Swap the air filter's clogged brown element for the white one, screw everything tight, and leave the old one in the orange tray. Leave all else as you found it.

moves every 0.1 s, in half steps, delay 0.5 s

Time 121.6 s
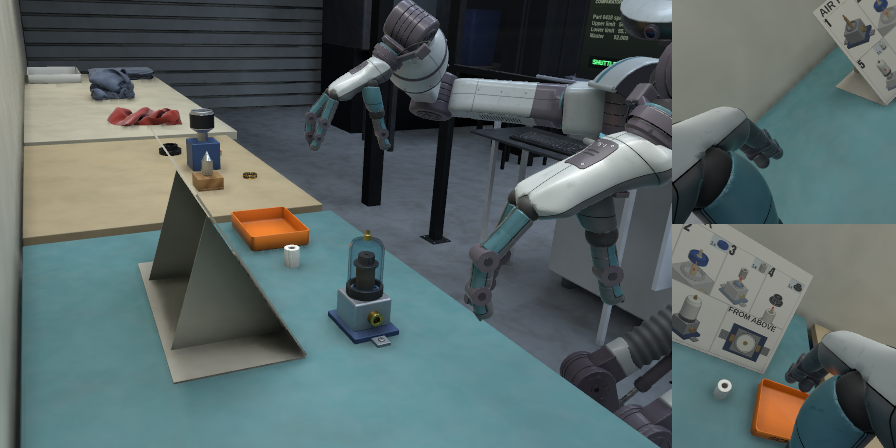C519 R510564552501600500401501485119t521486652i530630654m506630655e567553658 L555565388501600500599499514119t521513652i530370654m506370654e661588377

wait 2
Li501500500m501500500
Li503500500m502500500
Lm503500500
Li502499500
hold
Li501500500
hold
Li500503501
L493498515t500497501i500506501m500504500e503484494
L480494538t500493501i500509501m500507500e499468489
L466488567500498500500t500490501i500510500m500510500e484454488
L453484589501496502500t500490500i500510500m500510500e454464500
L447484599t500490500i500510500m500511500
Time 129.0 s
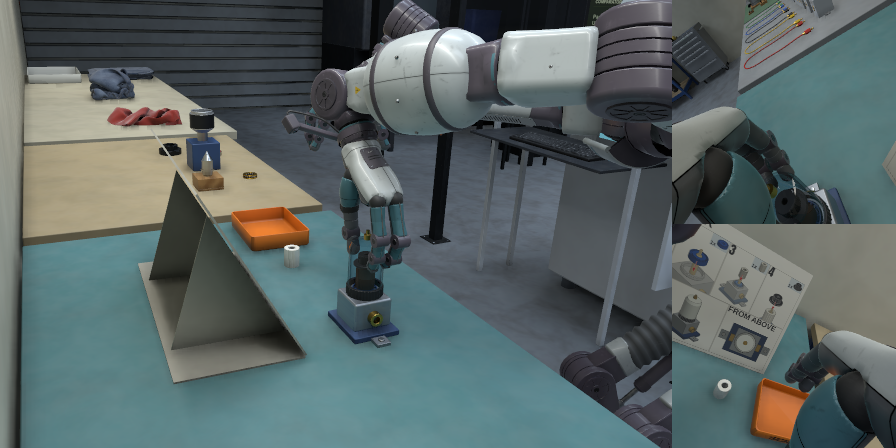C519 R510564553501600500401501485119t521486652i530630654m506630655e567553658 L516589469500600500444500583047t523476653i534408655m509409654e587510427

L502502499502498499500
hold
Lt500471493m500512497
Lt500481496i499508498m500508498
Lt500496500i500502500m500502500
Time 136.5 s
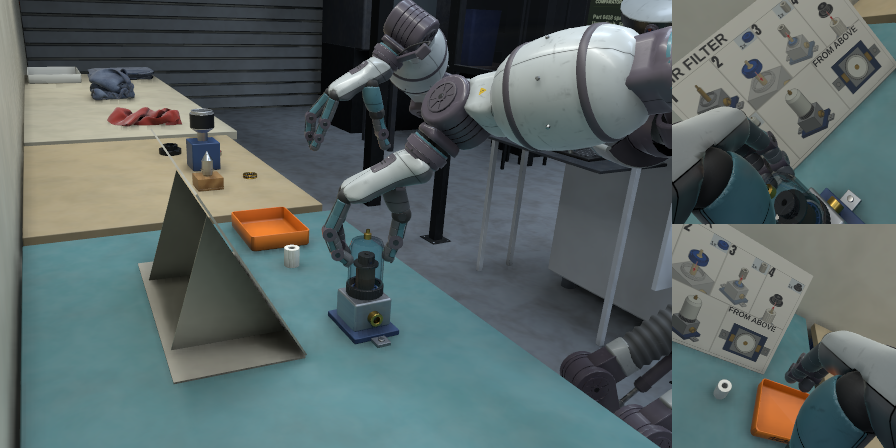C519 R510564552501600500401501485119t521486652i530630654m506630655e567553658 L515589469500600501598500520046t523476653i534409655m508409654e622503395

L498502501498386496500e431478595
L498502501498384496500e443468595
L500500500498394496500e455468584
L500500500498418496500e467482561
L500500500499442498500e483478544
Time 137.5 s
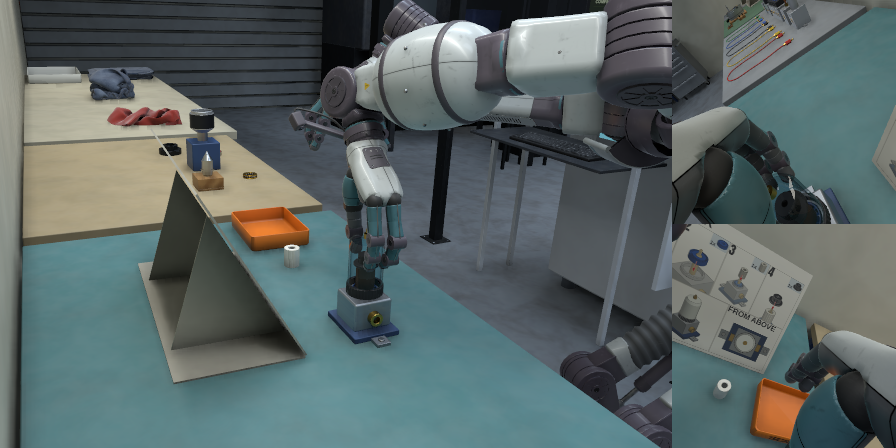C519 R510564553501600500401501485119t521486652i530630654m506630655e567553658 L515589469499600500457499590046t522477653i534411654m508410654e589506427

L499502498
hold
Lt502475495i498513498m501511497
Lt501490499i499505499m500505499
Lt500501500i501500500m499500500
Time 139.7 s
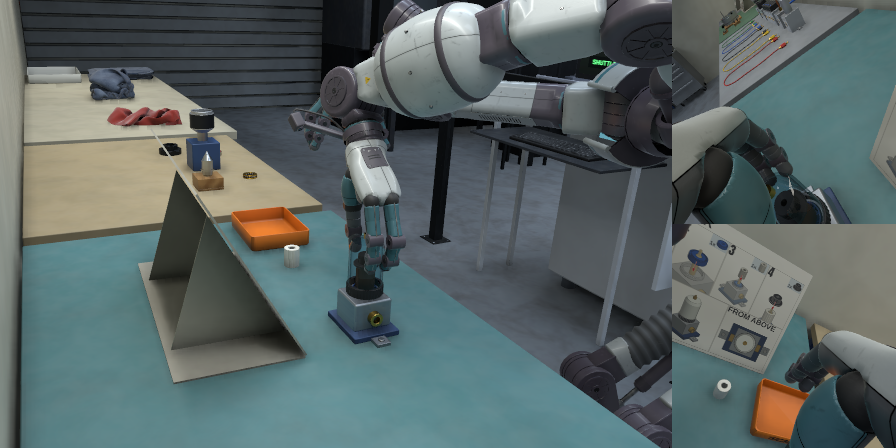C519 R510564553501600500401501485119t521486652i530630654m506630655e567553658 L515589469501600500470500595060t522482653i534402655m509402655e591494434

L503500496502614504500
L504500498504610503500e586540416
L502500499503602501500
L500498500504594503500e564532447
L502500499504586503500
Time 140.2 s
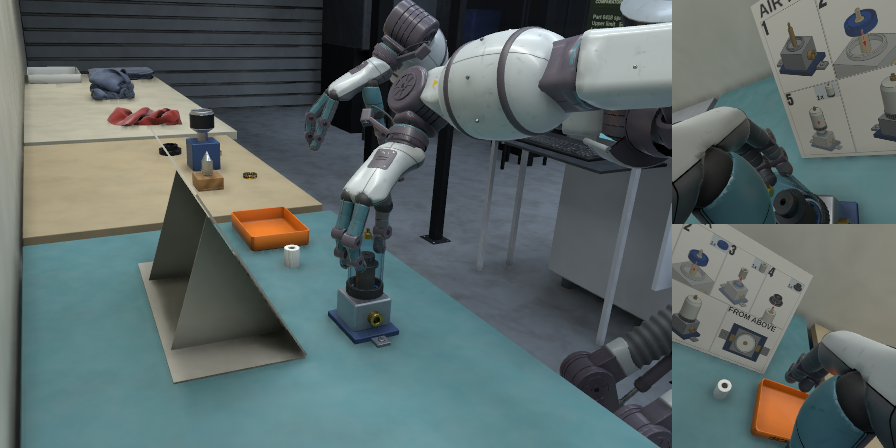C519 R510564553501600500401500485119t521486652i530630654m506630655e567554658 L515589470502600499564500577060t522482653i534402655m509402655e604508408

L501498497504578503500
L501500497503574501500
L499500498502572499500e509524488
L499500498502572499500e501536490
L499498498504570498500
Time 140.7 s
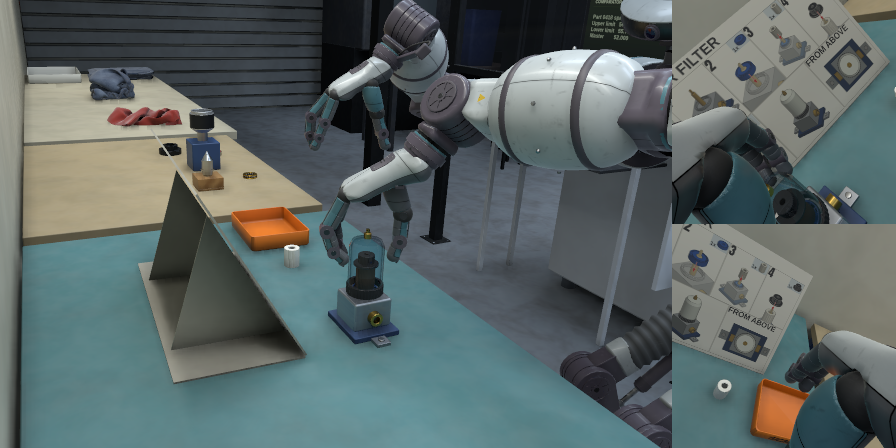C519 R510564553501600500401500485119t521486652i530630654m506630655e567553658 L516589470501600499600499500060t522482653i534402655m509402655e622518389

L501502497504572498500
L499500498502576499500
L499502498502580499500e456534520
Re501496502 L497502499502586499500
L497500499501594497500
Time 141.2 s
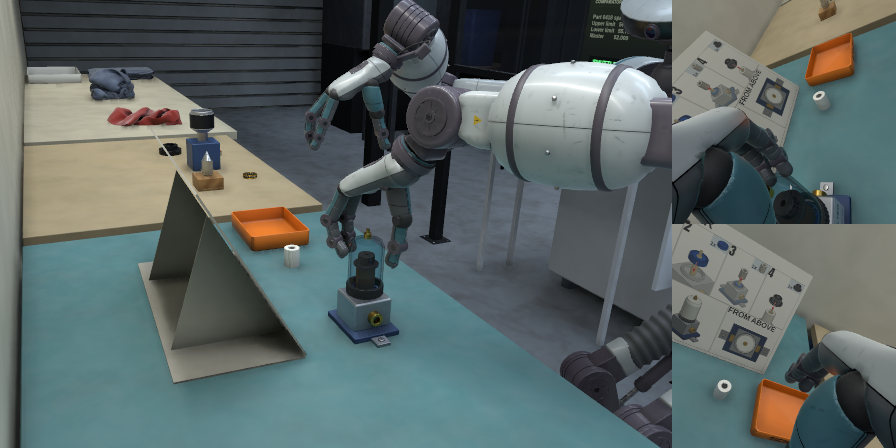C519 R510564553500600500401500485119t521486652i530630654m506630655e567553658 L516589469500600499580499441060t522482653i534402655m509402655e627524385

L497498499499604498500
L500504500499612498500e406520574
L496502502499616498500
L496500502498616496500e407502592
L498500501496616497500
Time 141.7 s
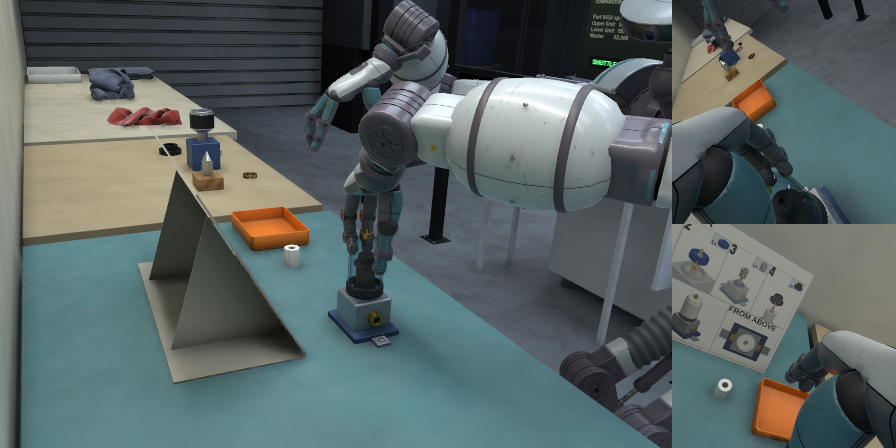C519 R510564552501600500401501485119t521486652i530630654m506630655e567554658 L516589469499600500525500403060t522482653i534402655m509402655e619534388

L498500501495616498500e428474589
L497498504495616498500e441426592
Re501502502 L497498504495616498500t500499500i500501500m500501500e457388588
L499498503496616500500t500496500i500505500m500505500e471392577
L500502500496614500500t500495500m500505500e486416558
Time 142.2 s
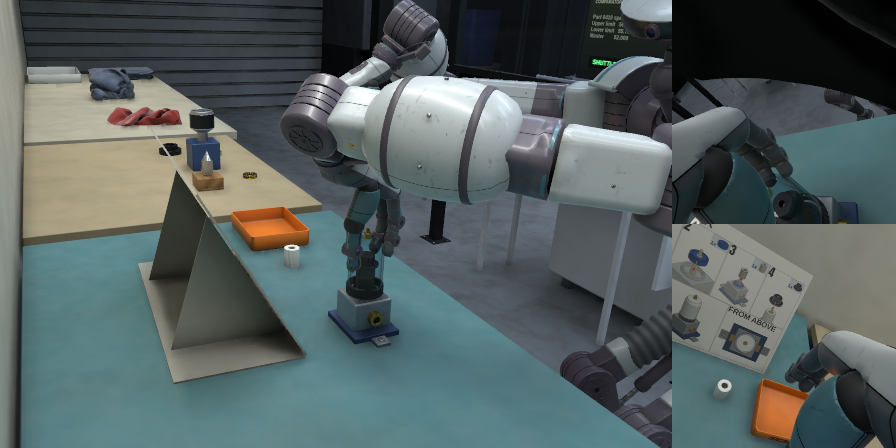C519 R510564552501600500401501485119t521486652i530630654m506630655e567553658 L516589468499600502435501424060t522482653i534402655m509402655e598539404

L497496499496584500500t500495500i500506500m500505500e495440537
L500498500496542500500t499501500i500506500m500505500
Li500506500m500500499
L500500500497500499500t499497499i500501499m500501499
L500500500499468498500t501484498i499504499m500506499
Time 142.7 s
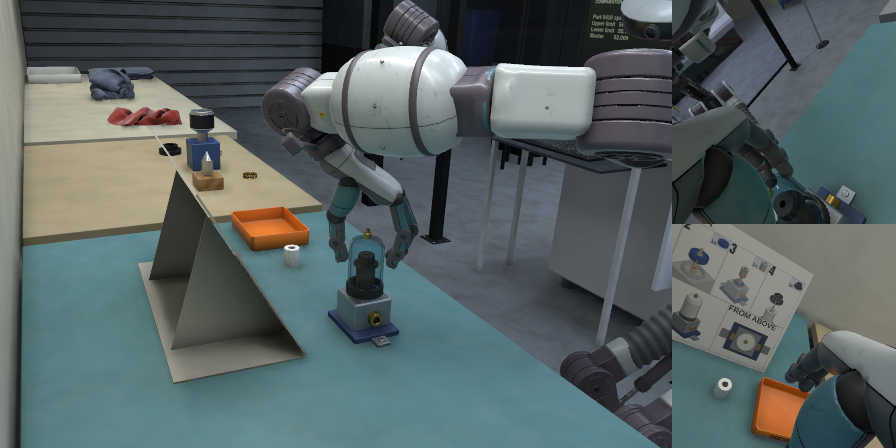C519 R510564553501600500401501485119t521486652i530630654m506630655e567553658 L516590469500600502401499513055t522480654i534405655m509405655e585523424

L500500500500426500500t502474495i499509498m500511497e504514486
L501500497500394500500t502470493i498513497m500514496e512514473
L504500498502386499500e523510458
L504500498503384501500t502471493i498515497m499515496
L502498499503384501500i498514497e554506423
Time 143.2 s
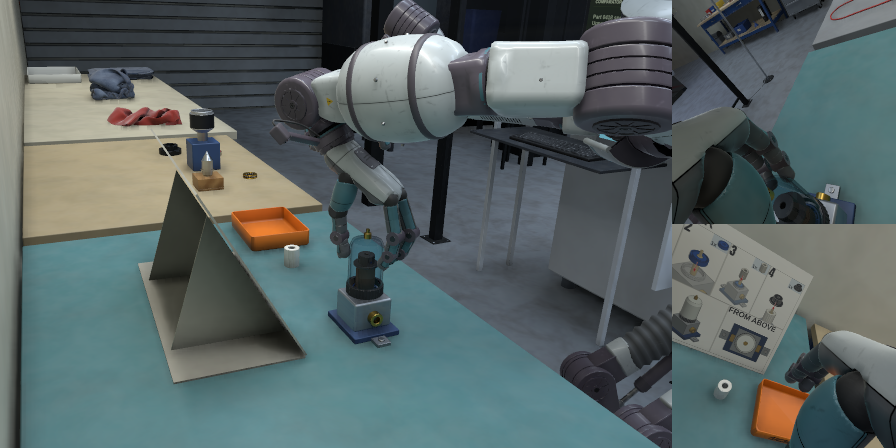C519 R510564552501600500401501485119t521486652i530630654m506630655e567553658 L515589469500600500408500539050t522479653i534410654m509408654e585515428

L502500499503384501500e563518411
L502500499503384501500e576538397
L502500499503384501500
L502498499504384503500e597504406
L503498501504386503500
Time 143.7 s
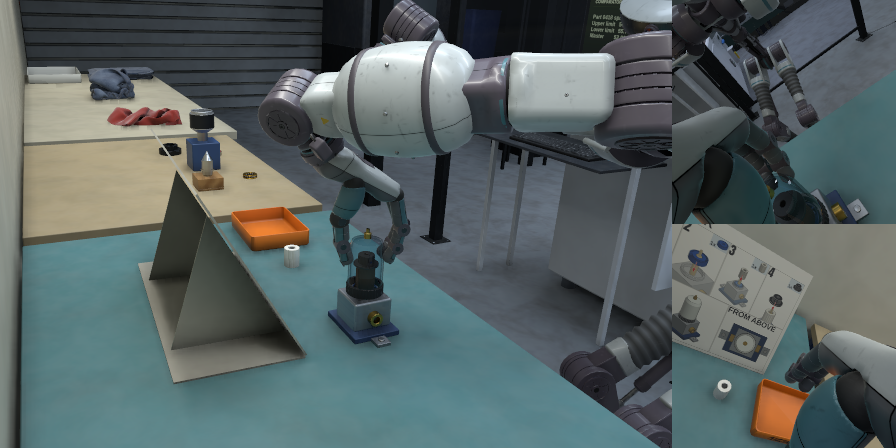C519 R509564552501600500401501485119t521486652i530630654m506630655e567553658 L515589469500600499412499452047t521476653i534410654m509409654e588518421

L502498499502390504500e593464438
L502498499502400504500
L503500501502412504500e566440475
L503500501502422504500
L502500499501428502500e538416511
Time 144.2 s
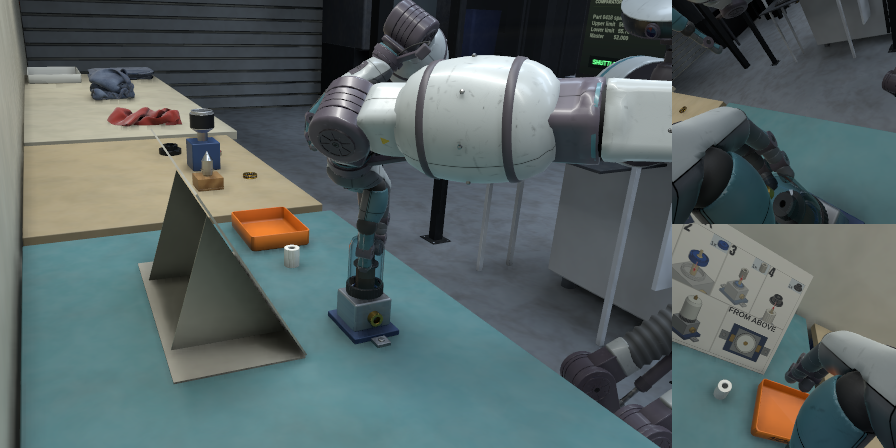C519 R510564552501600500401501485119t521486652i530630654m506630655e567553658 L516589469501600499492499400046t521476653i533410654m508409654e606522399

L502500499501436502500t504471493
L502500499498442501500e517424527
L502500499498444501500e510446522
L502500499498444501500e505462518
L503500501498444501500e500484509
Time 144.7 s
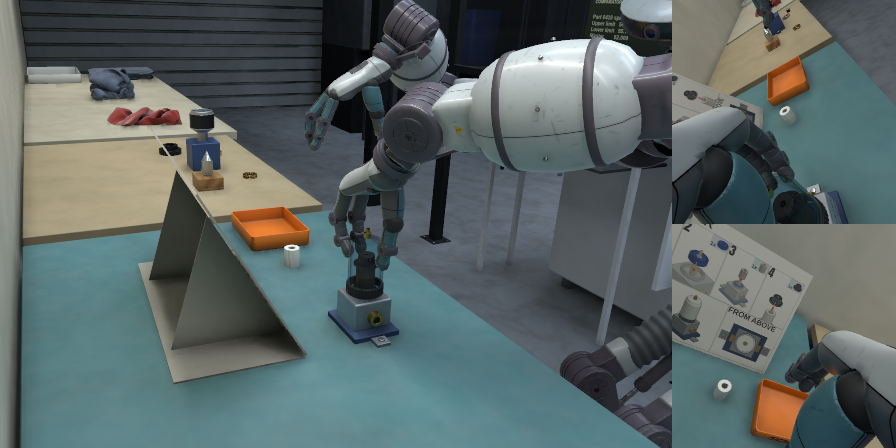C519 R510564552501600500401501485119t521486652i530630654m506630655e567553658 L516589469501600500565500424046t521476653i533410654m508408654e624510391

L503500501498442501500e494506501
L502500499498440501500e486522496
L502500499498434501500e475536496
L502500499498418501500e457552501
L500500500500402500500e435570510
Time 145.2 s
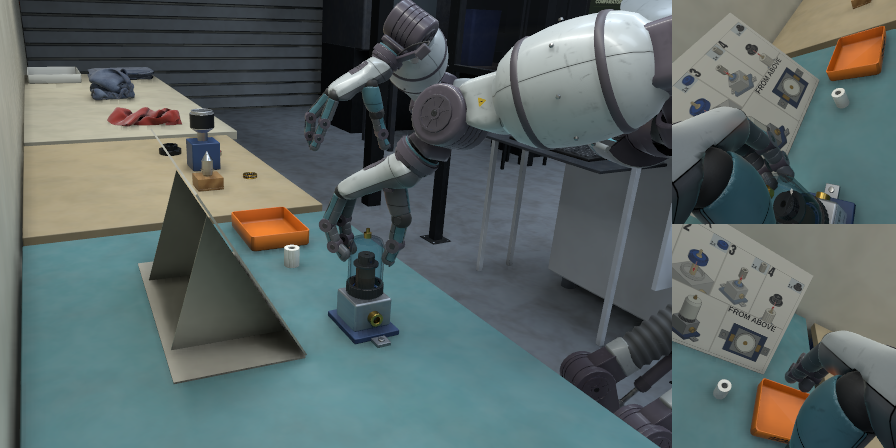C519 R509564553501600500401501485119t521486652i530630654m506630655e567553658 L516589469501600500592500461046t522476653i534410654m508408654e627495396

L500500500500392500500e416582525
L500500500497386499500e408556548
L502500499497384499500
L500500500496384497500e412484594
L500500500498384496500e422478595
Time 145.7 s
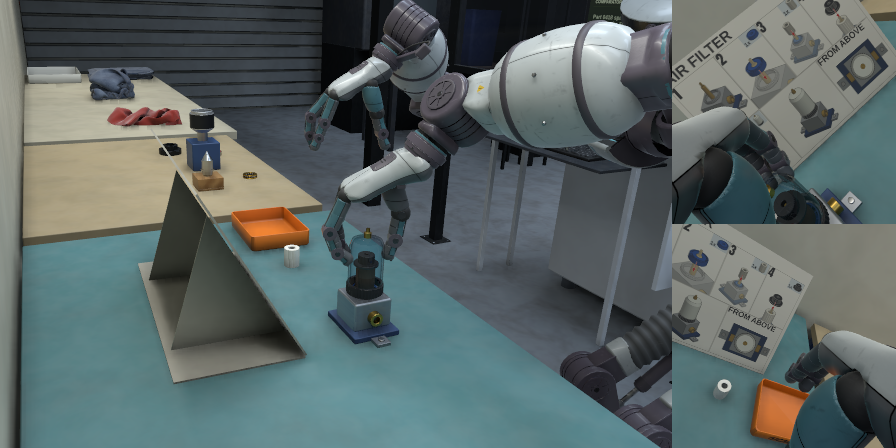C519 R510564553501600500401501485119t521486652i530630654m506630655e567553658 L515589469500600501597500524046t523476653i534410654m509408654e622501396

L499500498498384496500e430490588
L501500497498384496500e441484587
L502500499498392496500e456464586
L500500500498416496500e470468566
L500500500499442498500t501471493
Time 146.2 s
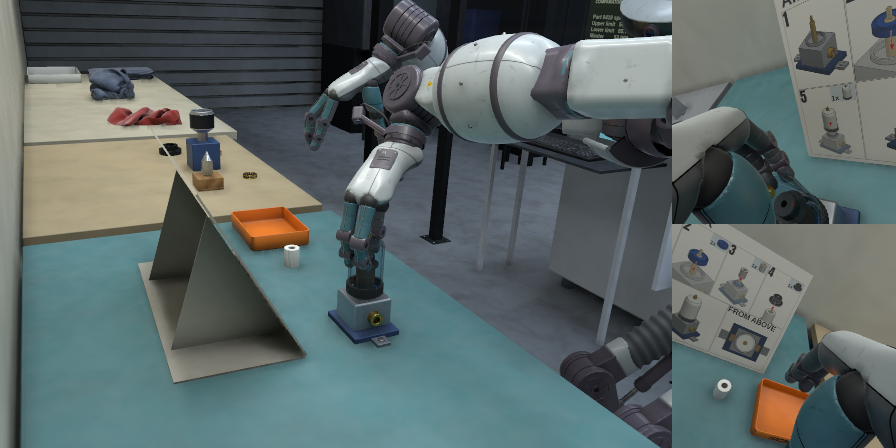C519 R509564553501600500401501485119t521486652i530630654m506630655e567553658 L515589469499600502543499590046t523476653i534410654m509409654e602511408

L501500497499456498500e487490530
L502500499499458498500e492470539
L501502502501460497500e498436563
L500500500500468500500e502428567
L502500499500482500500
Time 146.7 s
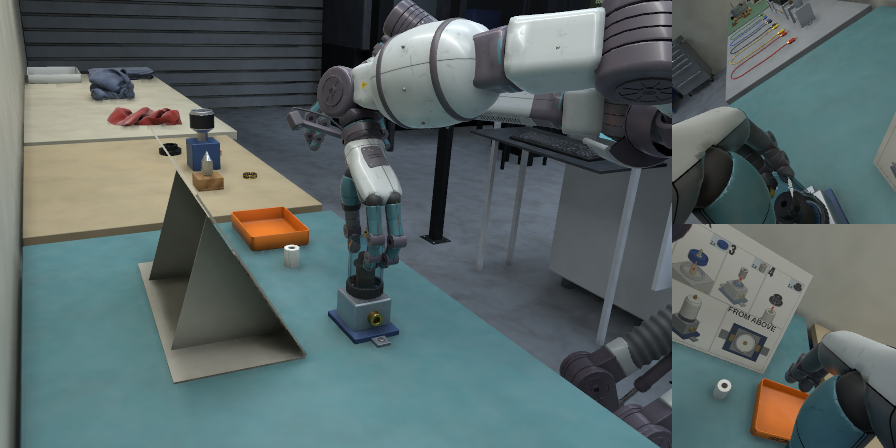C519 R510564553501600500401501485119t521486652i530630654m506630655e567553658 L515589469500600500451500587046t523476653i534410654m508409654e589505427

hold
hold
hold
Lt500478496i499510499m500511497
L500500500t500493499i500504500m500504499
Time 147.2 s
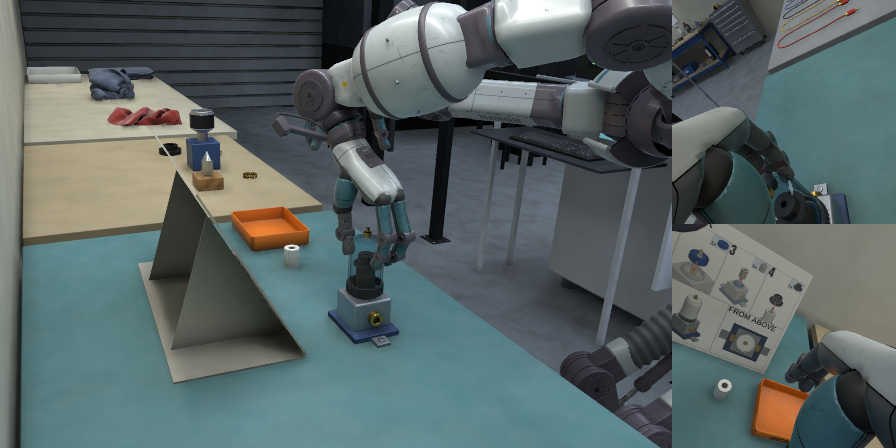C519 R510564553501600500401501485119t521486652i530630654m506630655e567553658 L515589469500600500426500567046t523476653i534410654m508409654e587496439

Lt500501500i500500499m500499500
Li500499500
Lm500499500
Lt500500499i500499500m500499500
Lt500502500i500497500m500497500
Lt499505500i499494500m500494500
Lt499504500i500495500m500496500
Lt499501500i500497500
L500500500500508500500e504492503
L500500500500544500500t499499500e513486491
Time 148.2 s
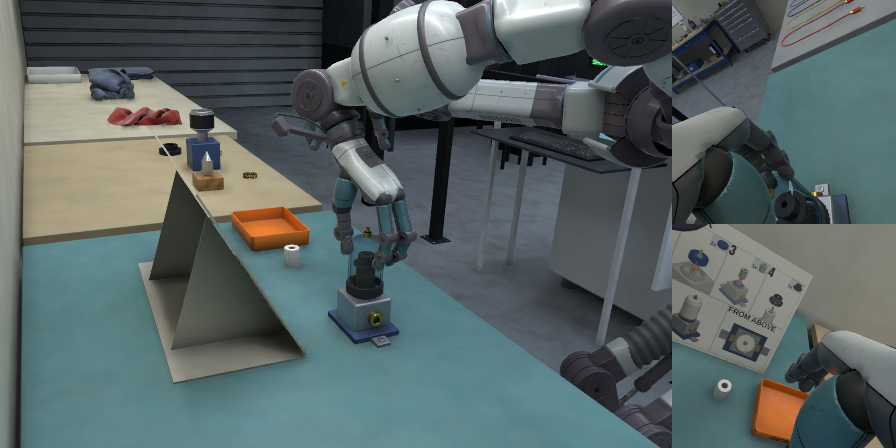C519 R510564552501600500401501485119t521486652i530630654m506630655e567553658 L515589469500600500425500566051t523479653i534408655m508407655e587494440

L501500502500586500500e525498454
L501498502500610500500e533516423
L503498501499616503500e539534401
L500500500499616503500e548542392
L501502502501616502500e554562382
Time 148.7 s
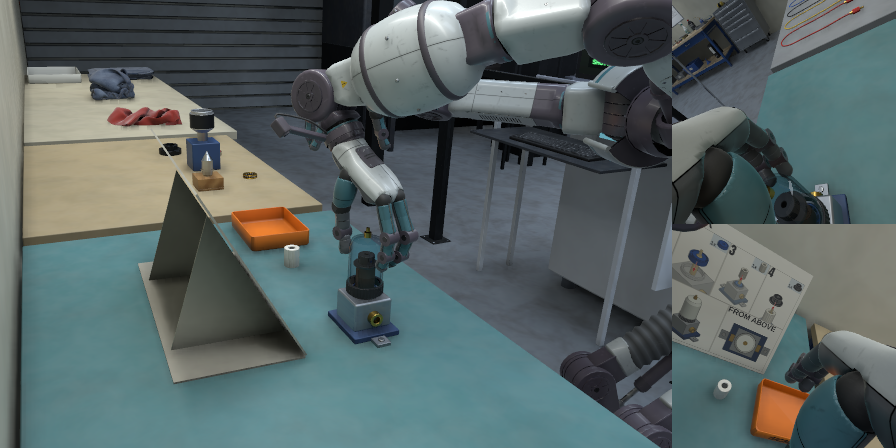C519 R510564552501600500401501485119t521486652i530630654m506630655e567553658 L515589469500600500426500567060t522483653i534402655m509402655e587494441

L501500502501614502500e562570380
L503500501502614504500e574576377
L502498499502616504500
L504498498501616502500
L502498499503608501500e585542417
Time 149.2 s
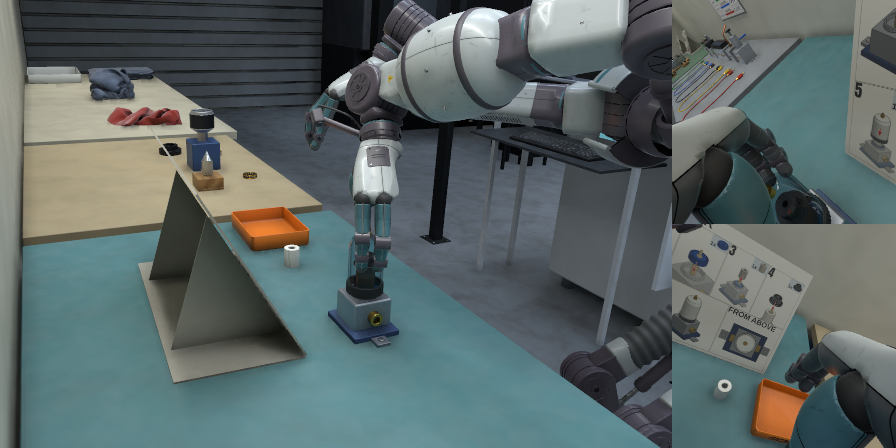C519 R510564552501600500401501485119t521486652i530630654m506630655e567553658 L515589469501600500503500600060t522482653i534402655m508402655e595498423

L502500499504602503500e575538434
L500498500504594503500
L502498499504586503500e549532460
L501498497504578500500
L501500497504576500500
